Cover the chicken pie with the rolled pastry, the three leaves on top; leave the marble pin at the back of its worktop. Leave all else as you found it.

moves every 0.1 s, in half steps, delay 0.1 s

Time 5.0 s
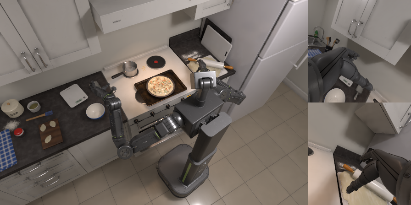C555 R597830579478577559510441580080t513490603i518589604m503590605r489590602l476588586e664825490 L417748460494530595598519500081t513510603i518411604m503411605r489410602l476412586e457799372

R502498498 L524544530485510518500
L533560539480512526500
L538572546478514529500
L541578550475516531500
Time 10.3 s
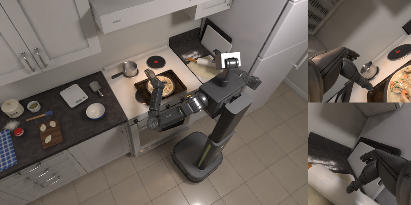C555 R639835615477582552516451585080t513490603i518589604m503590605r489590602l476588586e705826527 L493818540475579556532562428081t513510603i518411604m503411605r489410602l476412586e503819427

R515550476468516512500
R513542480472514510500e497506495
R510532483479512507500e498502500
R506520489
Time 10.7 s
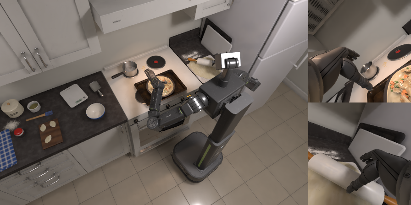C555 R641843611476588540526467591080t513490603i518589604m503590605r489590602l476588586e705828526 L493818540475579556532562428081t513510603i518411604m503411605r489410602l476412586e503819427

R503508494494504501500
R503502496
hold
hold
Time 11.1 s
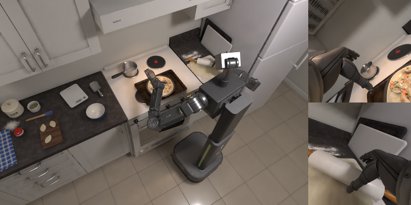C555 R642844610476589538528469591080t513490603i518589604m503590605r489590602l476588586e704828526 L493818540475579556533562428081t513510603i518411604m503411605r489410602l476412586e503819427

R500498498
R498506502
R495518505
R492532511
R490544517
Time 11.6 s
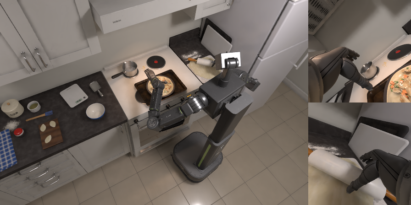C555 R641846611476589538528469591080t513490603i518589604m503590605r489590602l476588586e704828526 L493818540475579556533562428081t513510603i518411604m503411605r489410602l476412586e503819427

R487548518
R487546518
R488542514
R490536513
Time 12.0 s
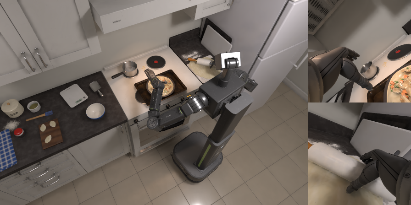C555 R639855615476589538528469591080t513490603i518589604m503590605r489590602l476588586e699832527 L493818540475579556533562428081t513510603i518411604m503411605r489410602l476412586e503819427

R493528509
hold
hold
R500502498
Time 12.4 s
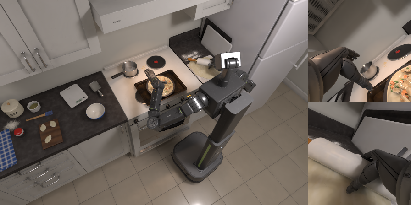C555 R638859617476589538528469591080t513490603i518589604m503590605r489590602l476588585e698834527 L493818540475579556533562428081t513510603i518411604m503411605r489410602l476412586e503819427

R500502498
hold
Rt500502501i500498501m500497500r500497500
Rt500505501i500495501m500495500r500495500
Rt500504501m500495500r500495500
Rt500505501i500495500m500495500r500495500
Rt500506500i500495500m500495500r500495500
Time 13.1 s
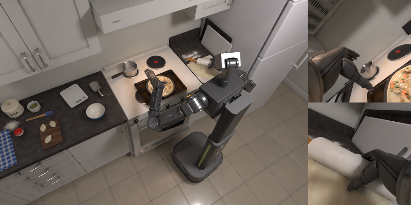C555 R638859617476590538528469591073t513496605i518581605m503583605r490583602l476589585e697834527 L493818540475579556533562428081t513510603i518411604m503411605r489410602l476412586e503819427

Ri500495500m500495500r500495500
Rt500504500i500495500m500495500r500495500
Rt500505500i500495500m500495500r500495500
Rt500506500i500495500m500495500r500495500
Ri500495500m500495500r500495500
Rt500505500i500499500m500495500r500495500
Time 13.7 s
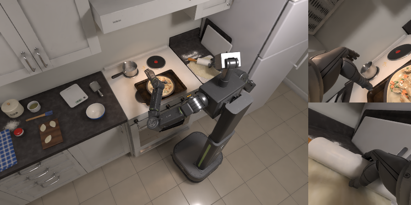C555 R638859617476590538528469591058t513504604i518575605m503575605r490575602l477589585e697834527 L493818540475579556533562428081t513510603i518411604m503411605r489410602l476412586e503819427

Rt499500500m500495500r500495500
Rt500501500i500499500m499500500r500495500
Rt501519499i500489500m500496500r500498500l500498501
Rt503538492i500479498m500491498r500496500
Rt504550483i499473496m501486497r500494499l500497502
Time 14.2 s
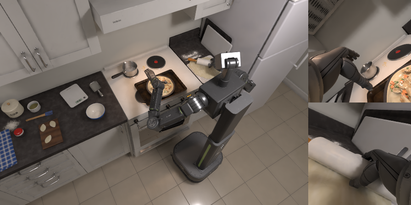C555 R638859617476590538528469591054t513506605i518574605m503573605r490571602l477588586e697834527 L493818540475579556533562428081t513510603i518411604m503411605r489410602l476412586e503819427

Rt504547484r500493499
Rt504547482i499471494m500485497
R500496498r501493500
Rt504547482
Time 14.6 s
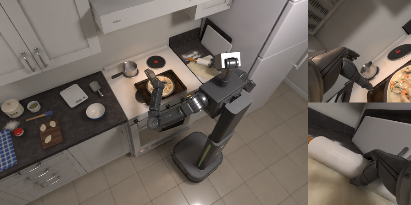C555 R638859617476590537527469591051t513508604i517573605m503571605r489571602l477588585e698834527 L493818540475579556533562428081t513510603i518411604m503411605r489410602l476412586e503819426

hold
hold
R501496496
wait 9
R501494496e503496505
R501486496
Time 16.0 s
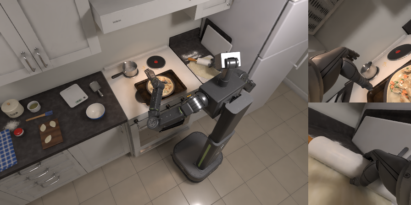C555 R638859617476590537527469591051t514508604i516573605m502571605r490570602l477588586e698834527 L493818540475579556532562428081t513510603i518411604m503411605r489410602l476412586e503819426

R501478496t502548482i501471495m501486497l499498501
R499468496
R497458495
R489444492t505549482i500472495r500493499l500496502
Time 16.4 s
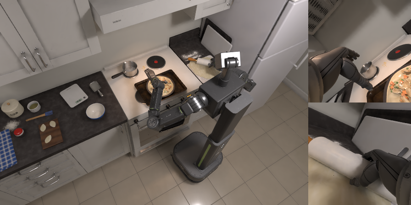C555 R637858617476590537528470591052t513506604i517572605m503570605r490570603l476587586e698833528 L493818541475579556532562428081t513510603i518411604m503411605r489410602l476412586e503819426

R482438487
R476430483
R476438485t505551482r501493499l500496502
R484456488
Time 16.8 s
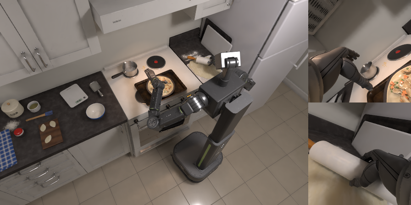C555 R634849616476590537528469591056t512503604i518573606m502572605r489570603l477581589e697833531 L493818541475579556532562428081t513510603i518411604m503411605r489410602l476412586e503819426

R493472491
Rl500497501
hold
hold
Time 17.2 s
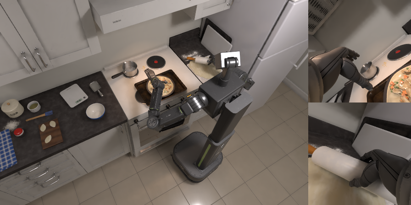C555 R633848616476590537528469591057t512503604i518572606m502572605r489570602l477578591e696833532 L493818541475579556532562428081t513510603i518411604m503411605r489410602l476412586e503819426

Rl500494502
R490484499500498500500
R476482513500494500500e486496526
R458482528502488500500e472496543
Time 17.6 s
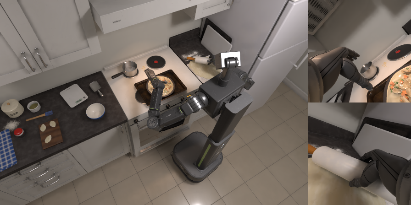C555 R631848617476590537527470591057t513502604i518572606m502571606r489570602l477575592e695833533 L493818541475579556532562428081t513510603i518411604m503411605r489410602l476412586e503819426

R439482544502482500500e460496557
R426480554502478500500e448494565
R419480559500476500500e440492568
R418480563500478502500e434490568
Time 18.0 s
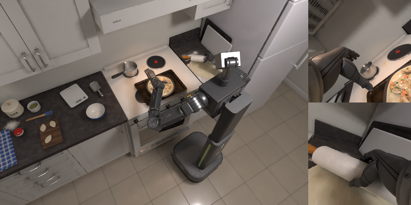C555 R619848626472590534516469594057t513502604i518572606m502571606r489570602l477575592e687832543 L493818541475579556533562428081t513510603i518411604m503411605r489410602l476412586e503819426

R422480568502480502500e428488565
R427480573502482502500e425486562
R434484580502486502500e419482559
R442486585502490502500e415478557
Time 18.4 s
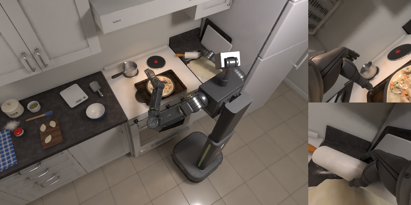C555 R608848638468590531507470595057t513502604i518572606m502571606r489570602l477574592e678831551 L493818541475579556533562428081t513510603i518411604m503411605r489410602l476412586e503819426

R447488588502492502500e411472556
R449488588502494500500e407464556
R451490588502494500500e403456555
R454496580e402452549
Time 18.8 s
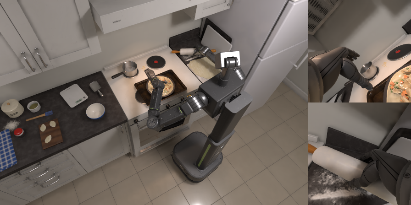C555 R597850657467590529502470595057t513502604i518572606m502571606r489570602l477574592e660826562 L493818541475579556532562428081t513510603i518411604m503411605r489410602l476412586e503819426

R462508567502496502500e408452540
R474520543e426464526
R485528518e448480513
R494526501e465492505
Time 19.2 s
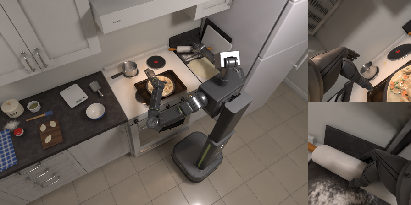C555 R592856667466590528500470595057t513502604i518572606m502571606r489570602l477574592e647820567 L493818541475579556533562428081t513510603i518411604m503411605r489410602l476412586e503819426

R499518494e477496503
R499506490e486496502
R499506492e488496502
Re489498505
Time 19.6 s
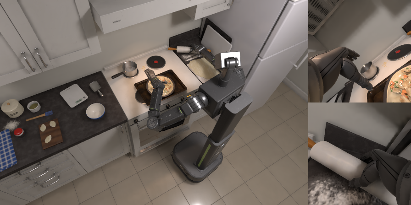C555 R592858667465589530500469595057t514503605i518573606m503572605r489571602l477573592e645820567 L493818540475579556532562428081t513510603i518411604m503411605r489410602l476412586e503819426

hold
hold
hold
R499514496t502544490i499478497m501489498r500495499l500499500 L509500509500498498500
Rt500515500i500493500m500496500r500498500l500499500 L519502521501498496500
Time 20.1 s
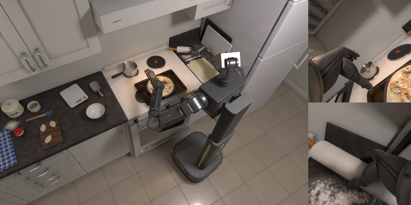C555 R592858667465589529500469595057t514503605i518573606m503572605r489571602l477573592e645820567 L493818540475579556533562428081t513510603i518411604m503411605r489410602l476412586e503819426

Rt500499500i500501500m500501500r500501500l500501500 L530504534501496492500
Rt500498500m500501500r500501500 L538506546499494490500
Rt500498499i500501500m500501500r500502500l500502500 L545508555500494488500
Rt500498499i500502500m500502500r500503500l500501500 L549508557502494488500
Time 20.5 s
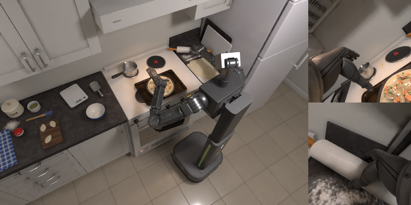C555 R591859667466589529500469595061t514500604i517574605m503573606r489572602l478576591e644820567 L499819548478580556538560429081t513510603i518411604m503411605r489410602l476412586e506825437

Rt500496499i500506500m500505500r500506500l499504499 L553508556502494486500
R505500495500500500500t499492499i500508501m500510500r500510500l499509496 L551506556502494486500
R509486491t499491500i500511499m501514500r500511500l499509496 L551508558500494486500
R514468486t499492499i500508498r500512500l499512493 L551508558500494488500
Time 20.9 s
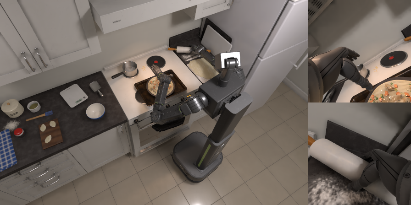C555 R592859667466589529500469595079t513492603i518584606m503583606r489582602l477582589e645820567 L508821558482581555546556431081t513510603i518411604m503411605r489410602l476412586e512831450

R517450478t499496500r500507500l499507496 L553508558502492488500e536516574
R518438470r500504500l499503498 L553508556502492488500
R514426458 L551508556502494486500
R504420444500496500500e553504495 L549508557502494486500
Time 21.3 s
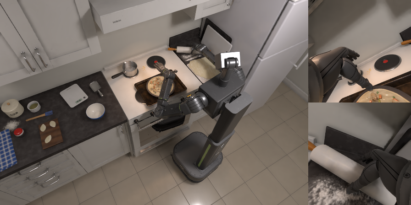C555 R595850663466589529500469595080t512488603i517585605m503589606r489590602l477586587e653822565 L517823568486583555553553434081t513510603i518411604m503411605r489410602l476412586e518833462

R483430431502486498500t500501501 L549508557502494486500
R464448422503474496500 L549510557502494486500
R450472424505464497500 L549512555500494488500
R443492431505456495500 L549516555500494488500
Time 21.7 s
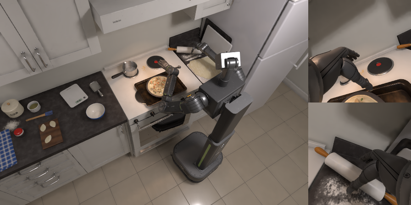C555 R591840653464589527491468594080t512489603i517585605m503589606r489590602l477586587e660823564 L524825577491583555559549436081t513510603i518411604m503411605r489410602l476412586e524834471

R442502439507454495500 L547522553502492488500
R440508441507454495500 L545528551502492488500
R439508443507454495500 L544534549502494488500e543496540
R440510441507454495500 L542538546502494488500
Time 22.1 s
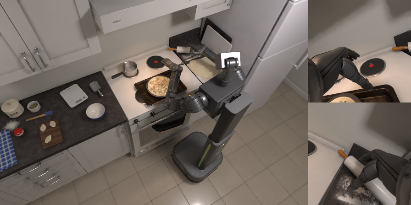C555 R580841641461590520463465586080t512490603i517585605m503589606r489590602l477586587e663823564 L534830588495584555566544439081t513510603i518411604m503411605r489410602l476412586e535834482

R440508441507454495500 L538544544502494488500
R439508443506454497500 L538546544501496490500e532490533
R439508445506454497500 L535544539501496490500e518482531
R443508448506456497500 L532540535501496492500e506478529
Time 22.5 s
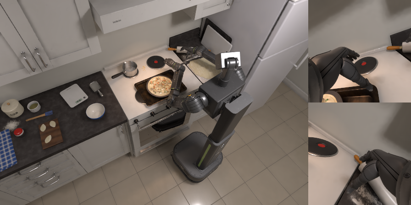C555 R570843632459590513441463572080t512490603i517585605m503589606r489590602l477586587e662822565 L540838597499584555570540441081t513510603i518411604m503411605r489410602l476412586e541833487

R452506455505464497500 L524534528501496492500e504480527
R463504462505472497500 L519524521e503482521
R477500477502482498500 L511514510
L506504503500500498500
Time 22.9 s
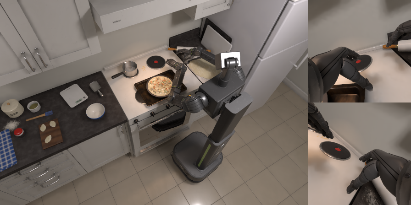C555 R563844626459591508429463559080t512490603i517585605m503589606r489590602l477586587e660821566 L544843601500583555572538442081t513510603i518411604m503411605r489410602l476412586e541831490

R497498494
hold
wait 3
R499498496 L499496496
L499496494
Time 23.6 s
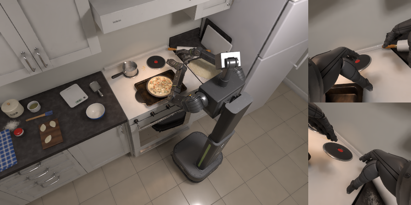C555 R562844625459591507427463558080t512490603i517585605m503589606r489590602l477586587e659820566 L544843601501583555573537442081t513510603i518411604m503411605r489410602l476412586e542830491

hold
hold
L499498496
hold
hold
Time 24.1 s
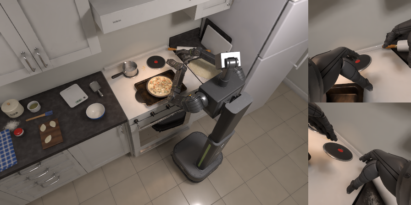C555 R562844625459591507427463558080t512490603i517585605m503589606r489590602l477586587e659820566 L544843601501583555573537442081t513510603i518411604m503411605r489410602l476412586e541830490

B497500496
B489500484
B478499468
B468499454
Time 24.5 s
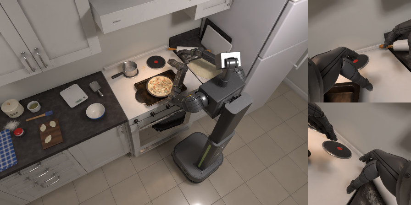C555 R572845624460591509430463561080t512490603i517585605m503589606r489590602l477586587e667820561 L553844601504584555570537439081t513510603i518411604m503411605r489410602l476412586e546830490

B460500442
R503494492 B455500435
B454500433
B455500435
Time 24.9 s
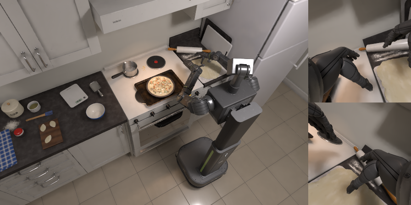C555 R617844613462591517443462573080t512490603i517585605m503589606r489590602l477586587e697820534 L594843594514583553557538427081t513510603i518411604m503411605r489410602l476412586e564830488

B460500441
B467500452
B477500466
B488500483
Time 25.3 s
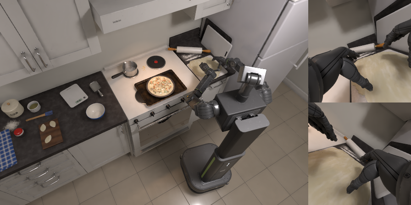C555 R649844600465591522455462581080t512490603i517585605m503589606r489590602l477586587e715820510 L623843584522583551545538419081t513510603i518411604m503411605r489410602l476412586e578830484

hold
hold
hold
hold
